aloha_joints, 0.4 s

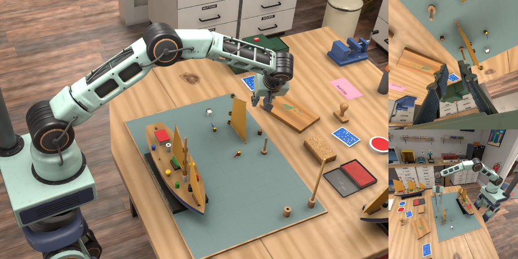R joints 3 54 -15 61 46 68 82, 712 13 190, 18 47 -87, -93 37 1, 26. Torso joints 444. Base. Camera -90 -999 1254, 35 64 -69, 89 -46 3
[0.055, 0.949, -0.262, 1.058, 0.800, 1.189, 1.427, 0.19, 0.444, 0.000, 0.000, 0.000]

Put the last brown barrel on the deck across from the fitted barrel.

[0.064, 1.140, -0.225, 0.951, 0.836, 1.082, 1.414, 0.19, 0.444, 0.000, 0.000, 0.000]
